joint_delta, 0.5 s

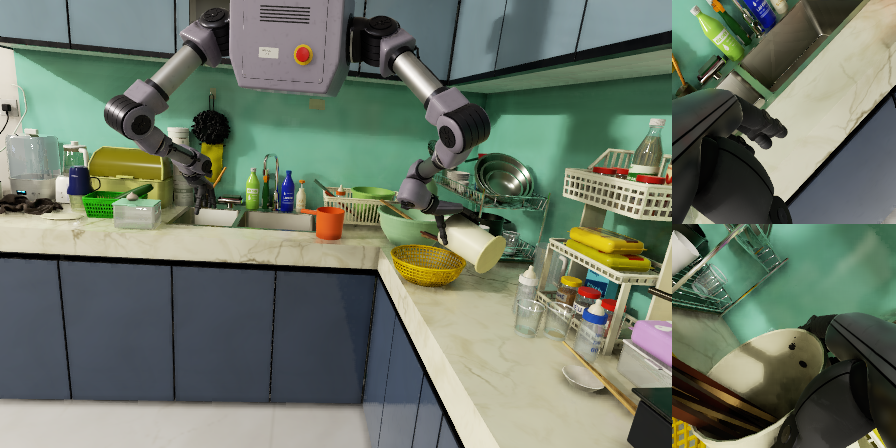R joints -47 41 118 140 74 -86, 192 -517 1021, 8 -50 -86, 58 -68 45, 96, tips 15 -4 125, 27 116 115, 5 113 123, -17 110 120, -40 105 101. L joints -43 26 114 8 -33 20, 246 376 983, 0 0 -100, -100 0 0, 96, tips 15 12 123, 26 -105 124, 5 -106 125, -16 -106 122, -40 -102 103. Torso joints 726. Base. Camera -1108 -322 1349, 96 14 -26, 17 -98 8

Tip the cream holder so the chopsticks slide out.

R618306426309504227493t501544499i503490504m499481502r498493502l500500500 L501499500501500498500 B500500500
